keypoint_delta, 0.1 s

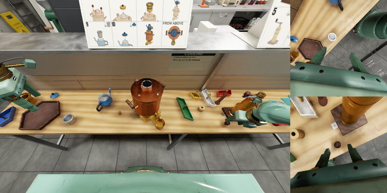R 516 533 234, 8 97 22, 97 -2 -25, 56. L -450 319 230, 0 100 -1, 50 -1 -86, 75. Base. Head 0 52. Camera 602, 0 78 62, 100 0 0

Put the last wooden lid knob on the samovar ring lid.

R500503501 L500500500500500500500500500 B500500500
